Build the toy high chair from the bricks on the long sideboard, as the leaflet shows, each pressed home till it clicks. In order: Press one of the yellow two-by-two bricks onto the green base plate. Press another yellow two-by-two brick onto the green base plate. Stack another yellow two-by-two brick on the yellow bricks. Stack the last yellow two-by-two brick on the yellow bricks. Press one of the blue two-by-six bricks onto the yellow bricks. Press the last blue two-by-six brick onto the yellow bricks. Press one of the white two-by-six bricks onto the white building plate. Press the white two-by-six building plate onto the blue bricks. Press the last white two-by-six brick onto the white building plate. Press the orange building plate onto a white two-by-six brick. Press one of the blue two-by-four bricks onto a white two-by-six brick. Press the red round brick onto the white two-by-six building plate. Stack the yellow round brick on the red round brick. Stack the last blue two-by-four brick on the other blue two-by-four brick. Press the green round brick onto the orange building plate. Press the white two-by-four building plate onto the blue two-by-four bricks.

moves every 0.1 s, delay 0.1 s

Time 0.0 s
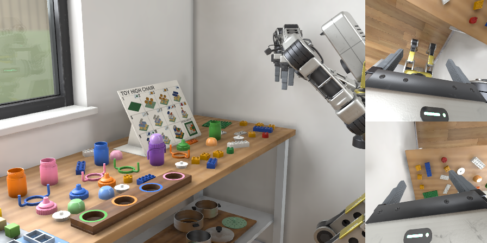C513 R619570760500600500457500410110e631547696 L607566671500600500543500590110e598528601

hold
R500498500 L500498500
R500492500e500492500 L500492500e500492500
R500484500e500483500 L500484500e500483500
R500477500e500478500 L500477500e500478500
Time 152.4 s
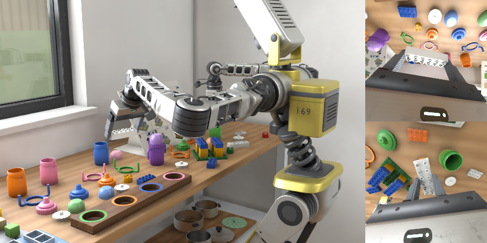C513 R535606708500600500526500597031e607555720 L451589578469587539422500438095e506557498

R491501447499483500500
R491503447499484500500
R491507447500484500500
R491512450500484500500e469502489
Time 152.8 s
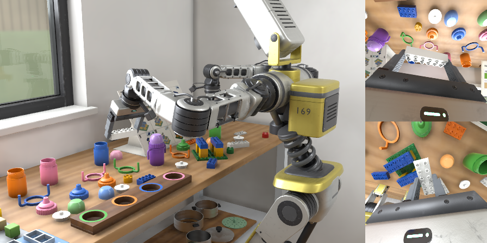C513 R530606685500600500501500600031e597556718 L451589578469587539422500437095e506557498

R493520460499487500500
R495526472499491500500
R498525485500495500500
R499518495
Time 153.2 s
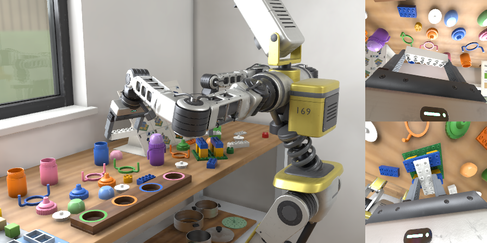C513 R528614670500600500485500599031e586559714 L451589578469587539422500438095e506557498

R500509500
R500504501
hold
hold
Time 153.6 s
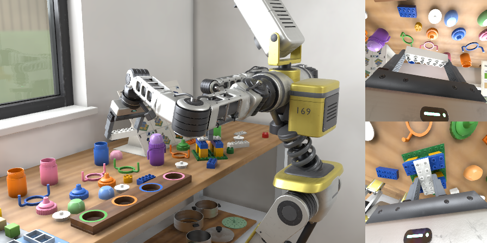C513 R528619669500600500483500599031e585562713 L451589578469587539422500438095e506557498

hold
R500500501
R501501502
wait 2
R500502500
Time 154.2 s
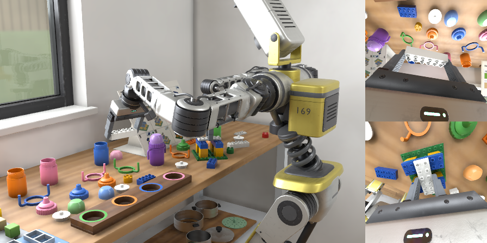C513 R528620670500600500483500599031e585562713 L451589578469587539422500438095e506557498

R500503500
R500505500
R500508500
R500511500
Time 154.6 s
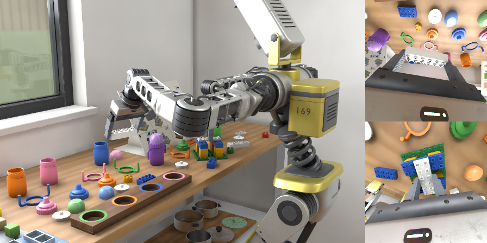C513 R528620670500600500483500599031e585562713 L451589578469587539422500438095e506557498

R500513500
R500512500
R500511500
hold
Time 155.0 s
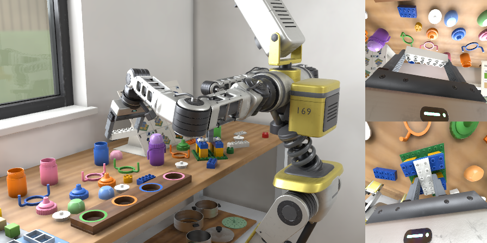C513 R528621670499600501483499599031e585563713 L451589578469587539422500438095e506557498

hold
R500504500 L509503512500502500500
R500499500499500499512 L520506524500504500500
R500498500 L530508534500506500500
L535509539500507500500
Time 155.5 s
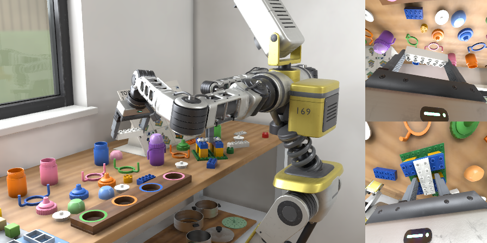C513 R528621670500600500483500599043e585563713 L457591585470587540420500440095e505556499

L538510542500507500500
R500498500 L538510542500507500500
R501489501 L538510542500508499500e476479527
R503480502 L538510542500508499500
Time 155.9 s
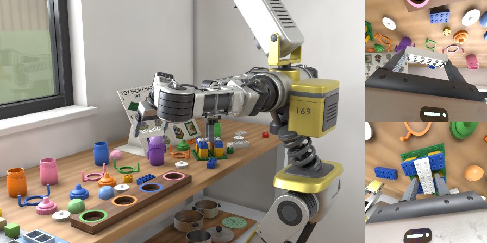C513 R528620670500600500483500599043e585562713 L473595603475587542414500449095e496551506

R514476509 L538510541501507500500
R526477516 L539511541501507500500
R535480521 L539510542500507500500
R540483524 L538510543500508500500e480485559
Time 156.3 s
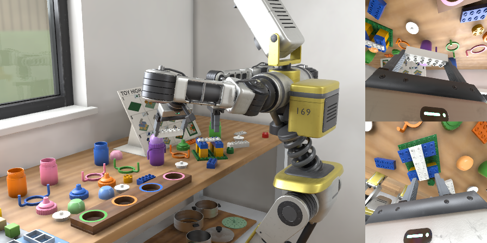C513 R536610674500600500483500599043e592558716 L490600621480587545409500459095e485542524

R543485526 L538510542501508500500e485489560
R544487527 L538510541501507500500e490494562
R544488527 L538510541500507500500e495497564
R543489527 L538510542500507500500e501501564
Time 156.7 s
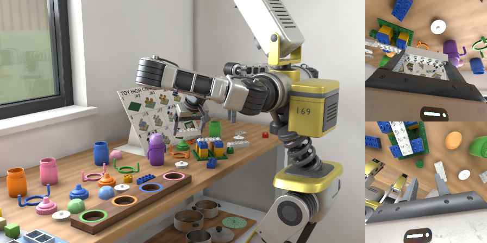C513 R555603686500600500483500599043e614555721 L507605639485587547405500469095e479537551

R541489525 L538511541500507500500e506504561
R538490523 L537513540500507500500e510509558
R529492518 L533515535501507500500e511510548
R520495512 L526516528501506500500e511511537
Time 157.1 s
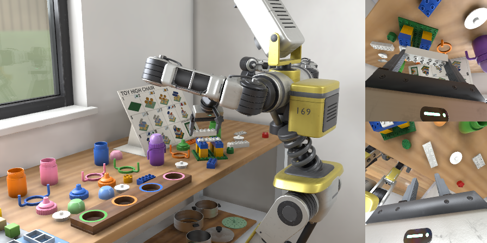C513 R572599696500600500483500599043e638554718 L523610657490587548402500479095e481538578

R510497506 L515517516e507513523
L505516506e502512510
L500510501e500507503
Le500501500
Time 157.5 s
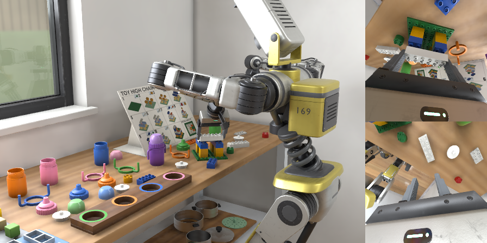C513 R576598698500600500483500599043e645553715 L529617663491587549401500483095e484543589

hold
hold
hold
hold
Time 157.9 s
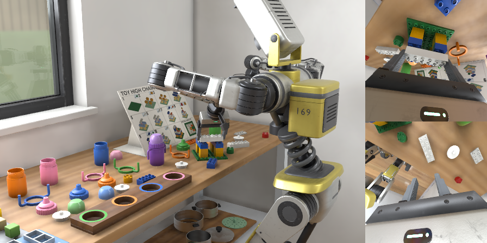C513 R576598698500600500483500599043e645554716 L529617663492587549401500483095e484544590

hold
L501501499
L501502499
L501503500
L500504500
L500504500
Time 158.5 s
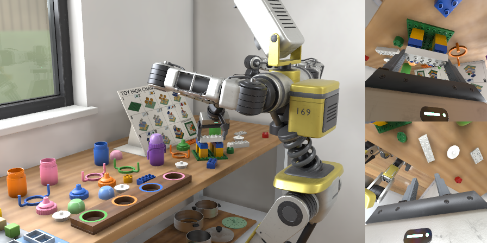C513 R575598698500600500483500599043e645554716 L529618663491587549401500483095e484544590

L500505500
L500507500
L500510501
R500501501 L499513501
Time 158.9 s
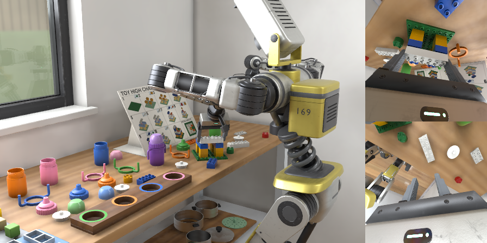C513 R576598698500600500483500599043e645554716 L529619663491586550401500483095e484545590

L499513501
hold
hold
R493511502500498500500 L499505501
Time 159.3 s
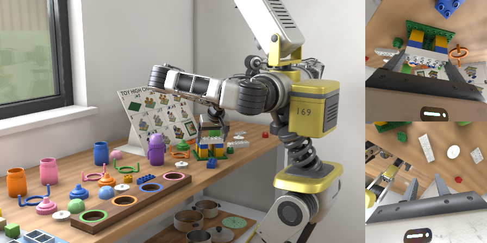C513 R576598698500600500483500599043e645554716 L529619663491586550401500483095e484546590

R487523502500496500503 L500499501499500500512
R482533502500494500500 L500498501
R479538502500492500500
R479540502500492500500e479509506
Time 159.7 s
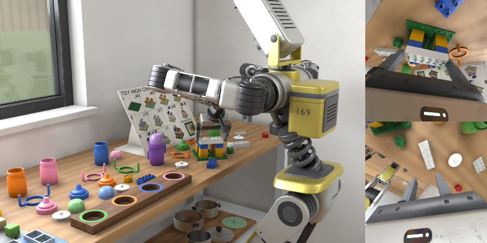C513 R570609699500600500477500597046e640556717 L529619663491586550401500483107e484546590

R481538502500493501500e480508504 L499498500
R487530501500495501500 L500489500
R493520500 L499478498
R497509500 L496475491498500499500e498480487
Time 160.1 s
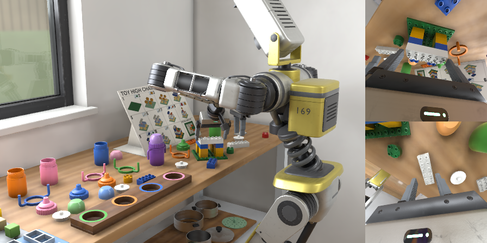C513 R563623700500600500468500595046e632560719 L529616663491586550401500483107e484545590

L491478482496500499500e496480480
R500500500 L484482469494500499500e493482468
L479487458492500499500e491487458
L477490453491500498500e491490451
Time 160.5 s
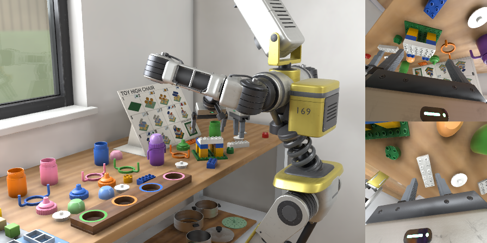C513 R562625700500600500468500595046e631561719 L524607653493590544401500483107e482536580

L476493452491500498500e494493449
L476495452491500499500e497496448
L476495451491500499500e501499448
L475495451490500498500
